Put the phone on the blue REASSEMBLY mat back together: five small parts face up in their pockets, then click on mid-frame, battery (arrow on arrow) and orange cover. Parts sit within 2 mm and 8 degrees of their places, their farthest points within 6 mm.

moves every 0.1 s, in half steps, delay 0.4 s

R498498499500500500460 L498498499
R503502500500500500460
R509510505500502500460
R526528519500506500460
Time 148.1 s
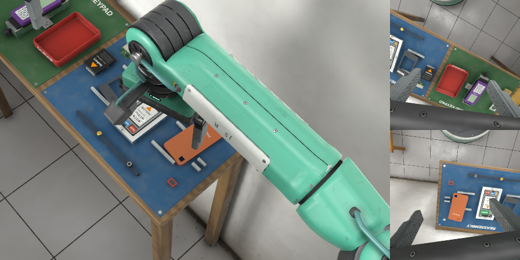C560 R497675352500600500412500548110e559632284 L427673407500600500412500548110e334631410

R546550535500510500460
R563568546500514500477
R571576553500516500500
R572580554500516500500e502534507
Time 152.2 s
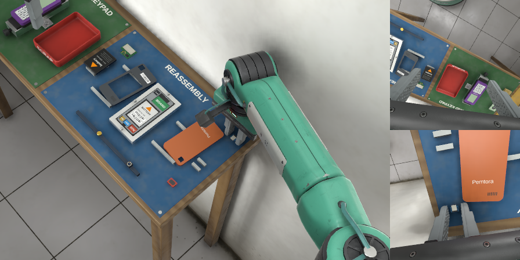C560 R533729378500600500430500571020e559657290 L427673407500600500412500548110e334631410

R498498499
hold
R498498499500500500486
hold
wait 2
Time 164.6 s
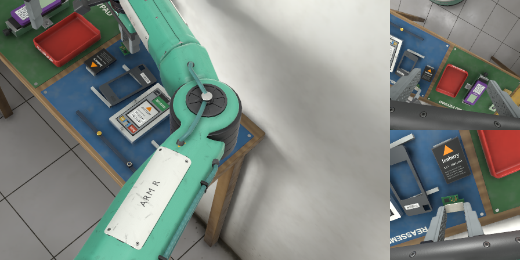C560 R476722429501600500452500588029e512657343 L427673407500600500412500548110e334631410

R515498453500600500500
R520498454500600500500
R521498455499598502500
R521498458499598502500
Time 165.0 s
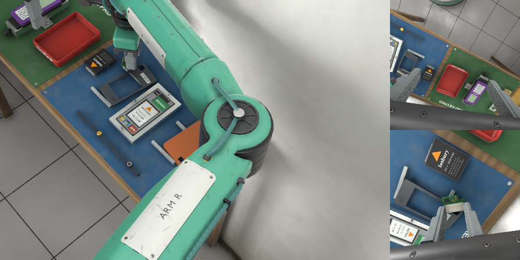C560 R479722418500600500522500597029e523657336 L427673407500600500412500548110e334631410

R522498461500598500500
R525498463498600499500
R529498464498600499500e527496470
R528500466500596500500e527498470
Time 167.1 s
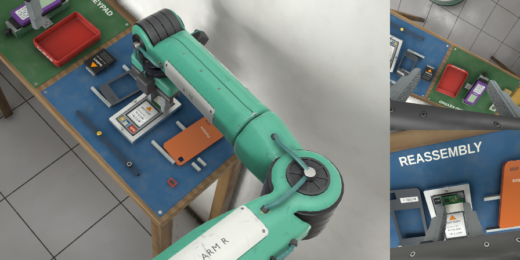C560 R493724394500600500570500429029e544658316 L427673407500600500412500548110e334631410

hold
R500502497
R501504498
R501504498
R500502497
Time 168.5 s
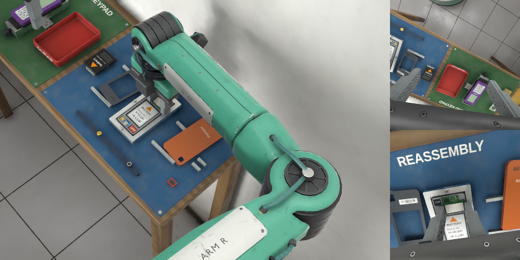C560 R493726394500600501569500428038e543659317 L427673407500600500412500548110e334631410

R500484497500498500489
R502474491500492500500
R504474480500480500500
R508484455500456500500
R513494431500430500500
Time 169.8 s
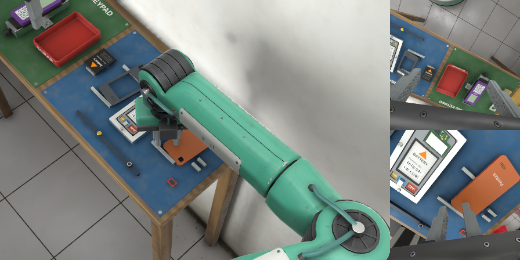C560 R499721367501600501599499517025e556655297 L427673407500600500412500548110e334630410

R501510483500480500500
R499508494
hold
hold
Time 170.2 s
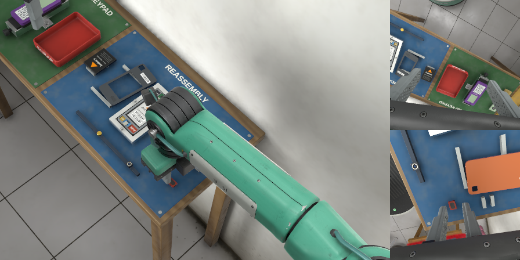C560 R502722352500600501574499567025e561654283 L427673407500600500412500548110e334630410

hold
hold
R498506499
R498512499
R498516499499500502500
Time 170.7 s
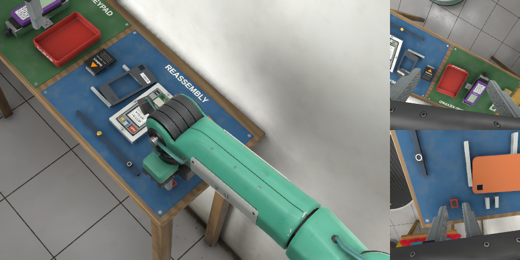C560 R502724350500600501570499571025e562655281 L427673407500600500412500548110e334631410

R498516499
R498512499
R498506499
hold
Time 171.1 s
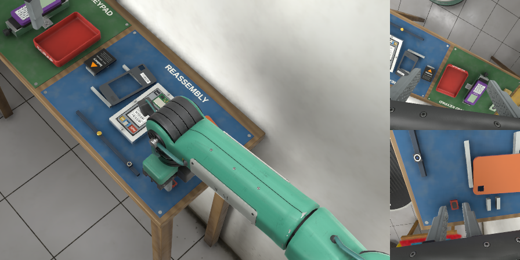C560 R502726350500600501570499571025e562655281 L427673407500600500412500548110e334631410

hold
hold
R498498499500500500484
hold
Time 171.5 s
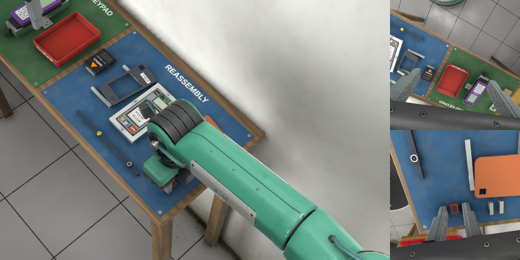C560 R502729351500600500570500571025e561657281 L427673407500600500412500548110e334631410

hold
hold
R500492497
R500484497
R496474502
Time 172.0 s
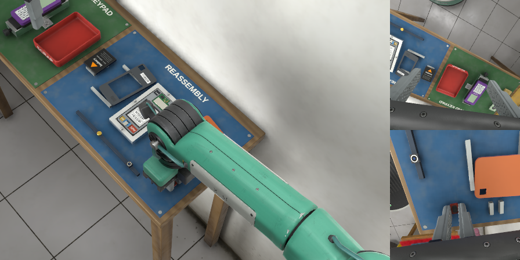C560 R502729351500600500570500571012e561657281 L427673407500600500412500548110e334631410

R491464508
R480468525
R465482546
R452494562501502498500
R444498571
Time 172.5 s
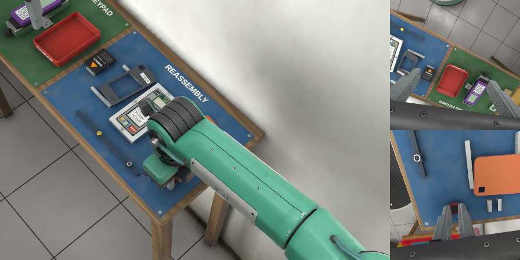C560 R501726351500600500570500571012e561656281 L427673407500600500412500548110e334631410

R442498574e455502590
R444498571500502500500e454498584
R453504557
R468510539
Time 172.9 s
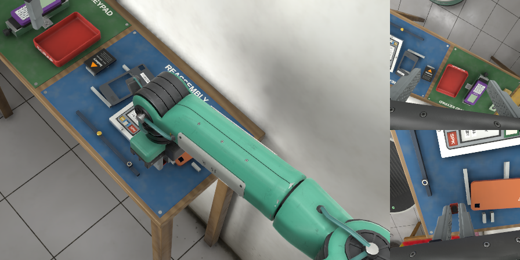C560 R494721360500600500571500571012e557655293 L427673407500600500412500548110e334631410

R483510520
R495510503
R498504499
hold
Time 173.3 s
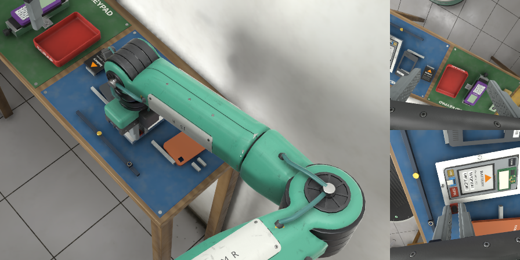C560 R483722376500600500572500570012e548655311 L427673407500600500412500548110e334632410

hold
R501502498
R501504498
R501504498
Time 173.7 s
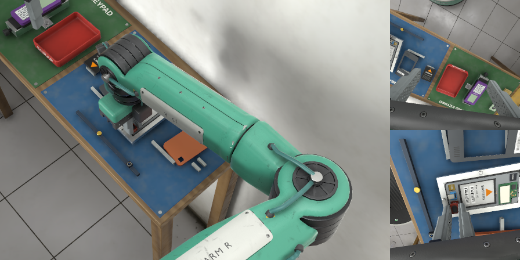C560 R481724379500600500572500570012e546656314 L427673407500600500412500548110e334632410

R500504500
R500504500
R500504497
hold
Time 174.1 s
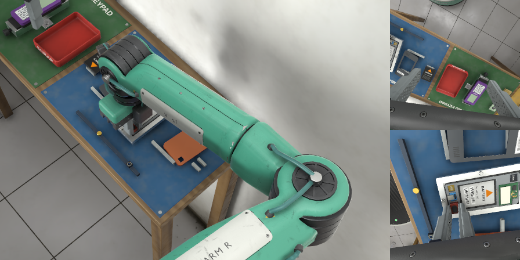C560 R481725379500600500572500570012e546657314 L427673407500600500412500548110e334632410

R500504497
hold
hold
R500498497
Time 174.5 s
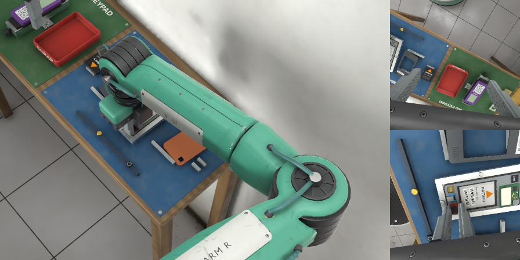C560 R481726379500600500572500570012e546657314 L427673407500600500412500548110e334632410

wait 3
R500498500500500500510
R500498500500500500507
hold
hold
R500496497
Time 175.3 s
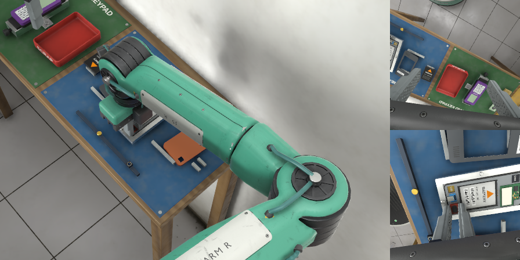C560 R481726379500600500572500570012e546657314 L427673407500600500412500548110e334632410

R500490497
R495482496502500501503
R485476496
R468476495
R438486490
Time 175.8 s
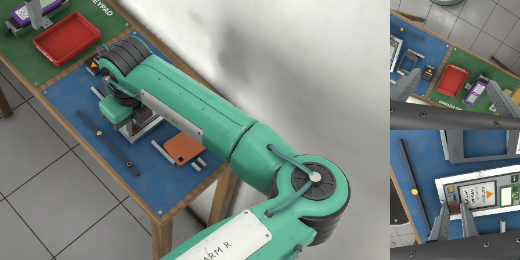C560 R481726379500600500572500570019e546657314 L427673407500600500412500548110e334632410

R424500489
R435510491
R457514493
R481510495
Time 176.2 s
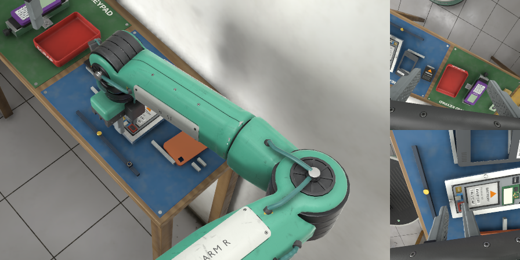C560 R475721378500600501572500570022e545655315 L427673407500600500412500548110e334632410

R497504497
R501502498500500500500
hold
R500498497
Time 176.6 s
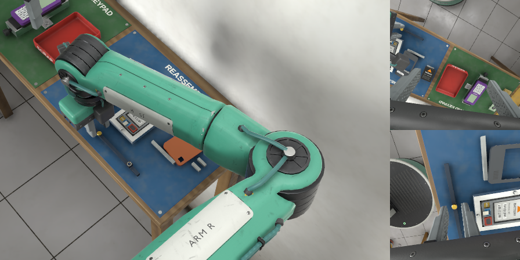C560 R463724377500600501572500570022e538657323 L427673407500600500412500548110e334632410

hold
R500500497
R500504497
R500508500
R500510500
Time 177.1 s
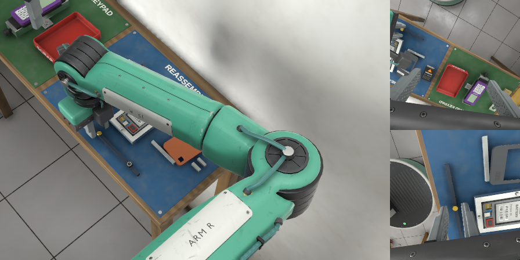C560 R463724377500600500572500570022e538658323 L427673407500600500412500548110e334632410

R500510497
R500506497
hold
hold
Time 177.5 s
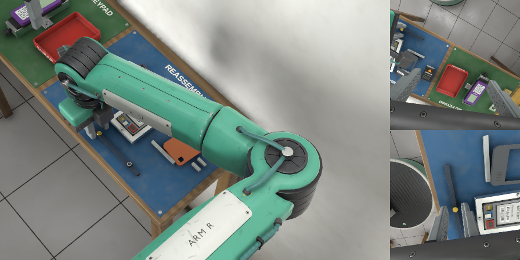C560 R463726377500600500572500570022e538658323 L427673407500600500412500548110e334632410

R501498498500500500485
hold
hold
hold
hold
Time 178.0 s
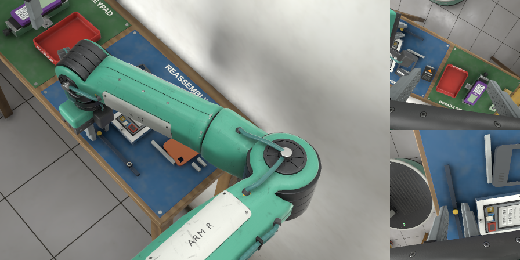C560 R463727377500600500572500570022e538659323 L427673407500600500412500548110e334632410

R500492497
R500484497
R506476502
R514472509
R529480521
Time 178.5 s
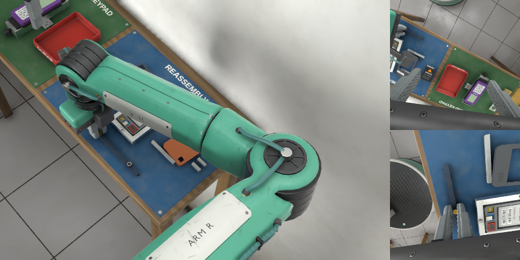C560 R463727377500600500572500570008e538659323 L427673407500600500412500548110e334632410

R543492536
R545504534
R534512525
R518510512
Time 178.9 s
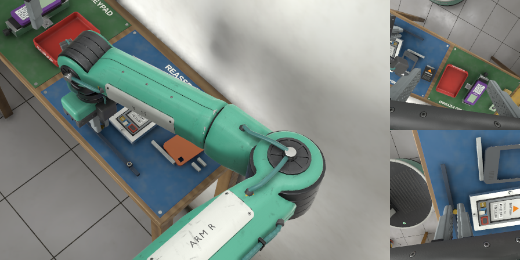C560 R465722379500600500572500570008e538657323 L427673407500600500412500548110e334632410

R506506502
hold
hold
hold
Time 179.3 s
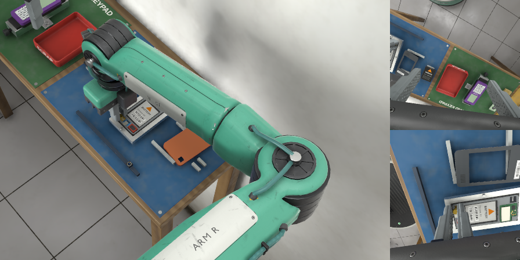C560 R474723386500600500572500570008e540657321 L427673407500600500412500548110e334632410

R501502498
R501504498
R500504497
R498504499
R498504499
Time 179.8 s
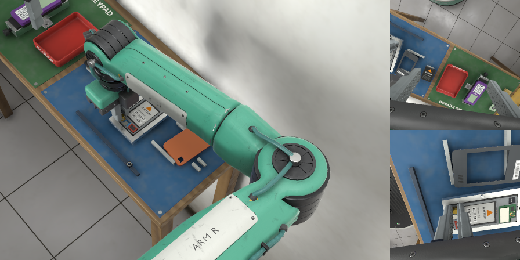C560 R474724386500600500572500570008e540658321 L427673407500600500412500548110e334632410

R501504498
R501502498
R500502497
R500502497
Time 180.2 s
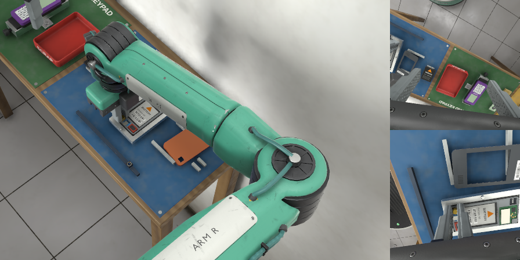C560 R474725386500600500572500570008e540658321 L427673407500600500412500548110e334632410

hold
hold
R500502497500502500507
hold
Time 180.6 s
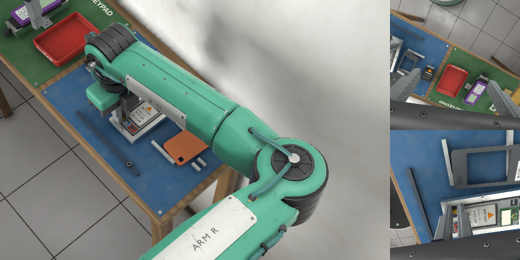C560 R474726386500600500572500570008e540659321 L427673407500600500412500548110e334632410

hold
hold
R501496498
R501490498
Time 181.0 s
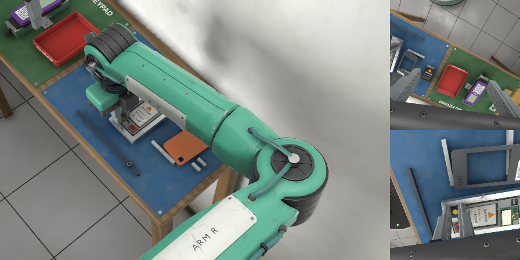C560 R474726386500600500572500569015e540659321 L427673407500600500412500548110e334632410

R502480494500500500507
R503472484
R506476464e519480480
R514486436e530488463
R520496416e542496446
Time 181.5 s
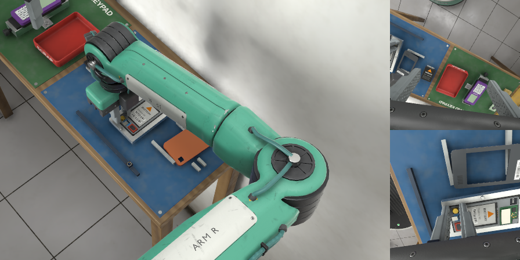C560 R474725386500600500572500569017e540658321 L427673407500600500412500548110e334632410

R522500407e541500441
R516506417500500500500
R510510446
R505514468
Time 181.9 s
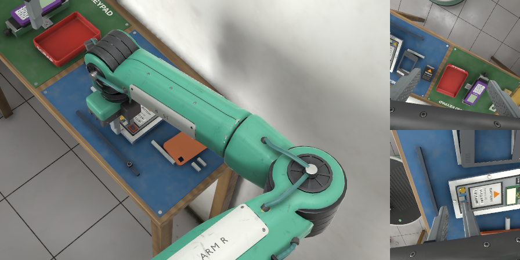C560 R476721376500600500572500569022e544655316 L427673407500600500412500548110e334632410

R502510488
R500504497
hold
hold
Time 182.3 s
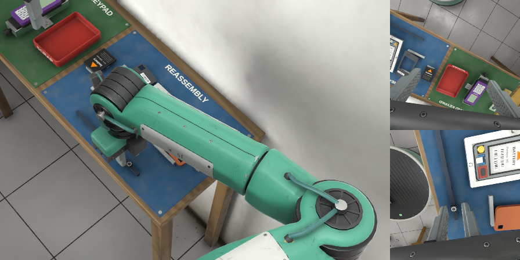C560 R479723361500600501572499569022e552656305 L427673407500600500412500548110e334631410

R498504499
R498508499500498500500
R498510499500496500500
R500510497
R500508497
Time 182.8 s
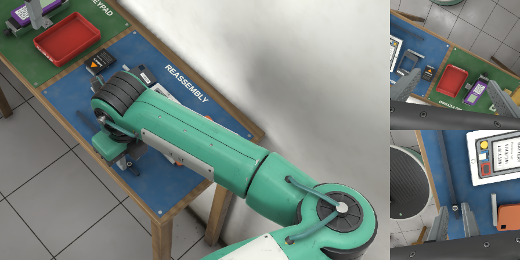C560 R479724360500600501572500569022e552656304 L427673407500600500412500548110e334631410

hold
hold
hold
R498498499500500500485
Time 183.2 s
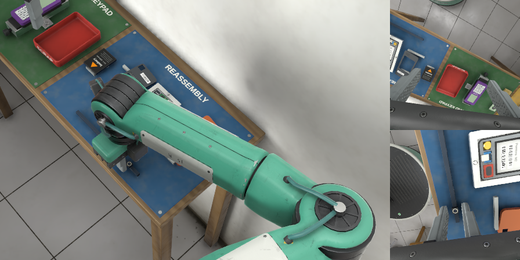C560 R479726360500600500571500570022e552658304 L427673407500600500412500548110e334631410

hold
hold
hold
R501494498
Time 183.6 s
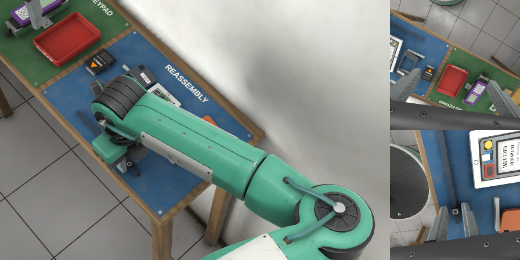C560 R479727360500600500571500570021e552658304 L427673407500600500412500548110e334631410

R500486497
R500478503
R503472513
R509476536
R518486569
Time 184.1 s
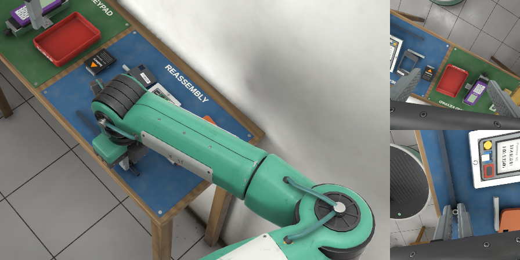C560 R479725360500600500571500570010e552657304 L427673407500600500412500548110e334631410

R525496593
R530498608e468494549
R529498612500502500500
R528498608
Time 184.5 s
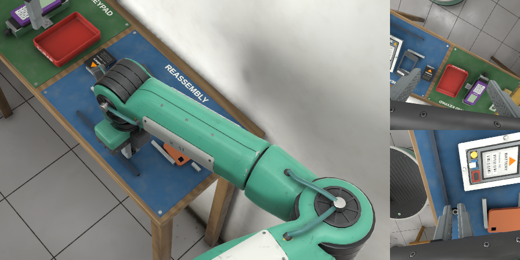C560 R481721366500600500571500570010e551655305 L427673407500600500412500548110e334631410

R524504590
R517510558
R510512532503502500500
R504510511
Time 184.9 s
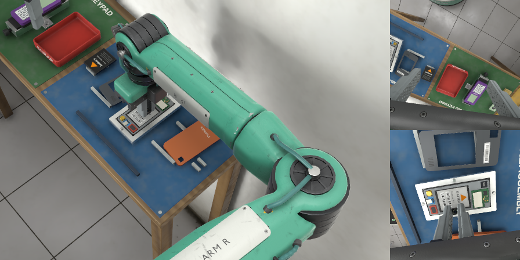C560 R489721393500600499572501570010e542655318 L427673407500600500412500548110e334632410

hold
R500500497
hold
hold
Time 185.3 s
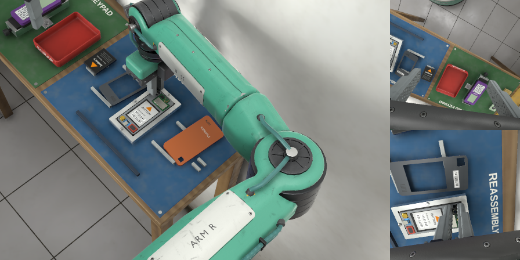C560 R491723402500600500572500569010e539656323 L427673407500600500412500548110e334632410

R501502498
R501506498
R501506498
R501504498
R500502497
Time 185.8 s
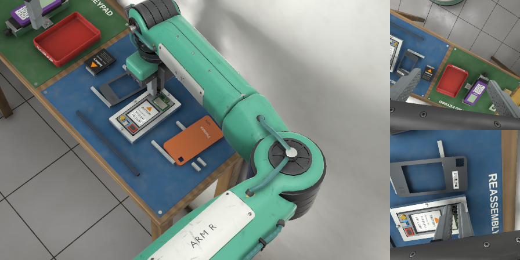C560 R491724402500600500572500569010e539657323 L427673407500600500412500548110e334632410

R500502497
R500504497
hold
R500502497
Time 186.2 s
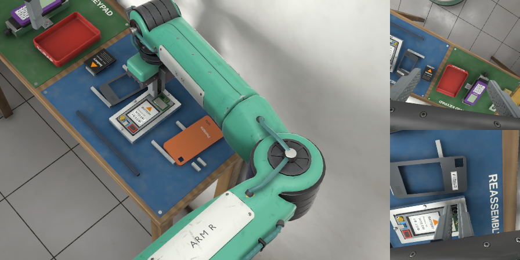C560 R492726402500600500572500569010e538658323 L427673407500600500412500548110e334632410

hold
hold
R500498497
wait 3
R501498498500500500507
hold
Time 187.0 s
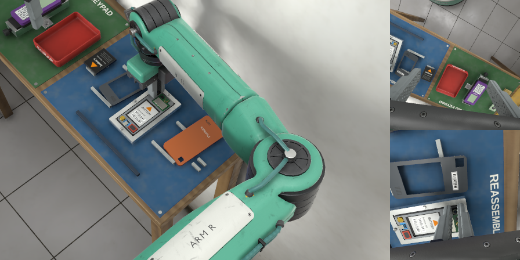C560 R491726402500600500572500569010e538658323 L427673407500600500412500548110e334632410

hold
hold
R498496499
R498488499
R497480497501496498540
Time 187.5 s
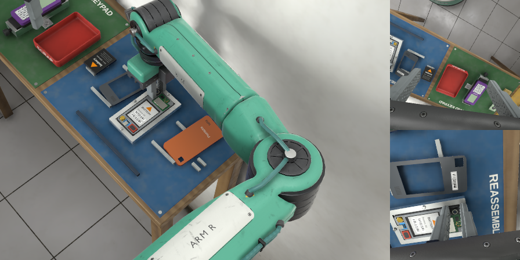C560 R492726402500600500572500569017e538658323 L427673407500600500412500548110e334632410

R494470498501488498540
R484468497500468500532
R468480497500438500500
R457494498500416500500
R454498499500408500500
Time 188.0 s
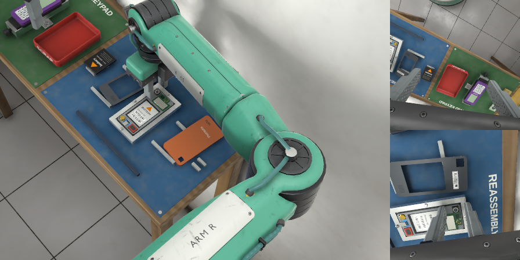C560 R491723402501600501570499571040e538657323 L427673407500600500412500548110e334632410

R460498498500418500500
R474498497500448500500
R487498497500474500500
hold
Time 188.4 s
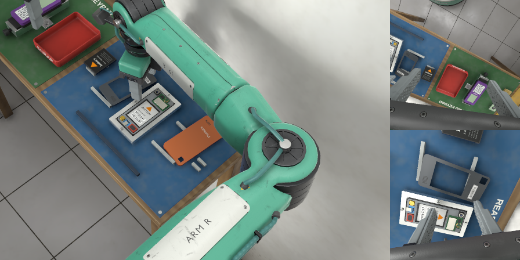C560 R484720402500600501527499596061e536655325 L427673407500600500412500548110e334632410

hold
R496498499502490501500
R488498498505474504500
R474500497506450508500
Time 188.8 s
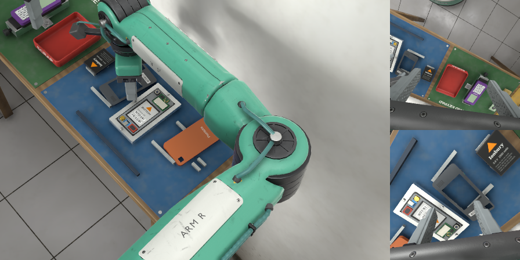C560 R479720402501600501492500600061e534655328 L427673407500600500412500548110e334632410

R464502496508430509500
R467506496507434511500
R477510497505452509500
R488510498503476505500
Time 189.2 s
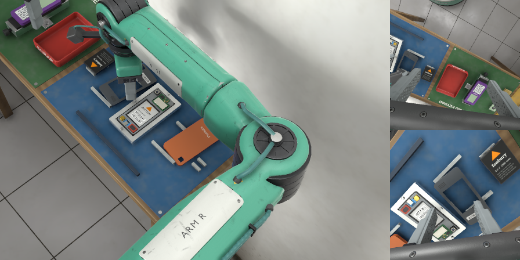C560 R477720403498600503477497597061e534655328 L427673407500600500412500548110e334632410

R497508497
hold
R500500497500500500500
hold
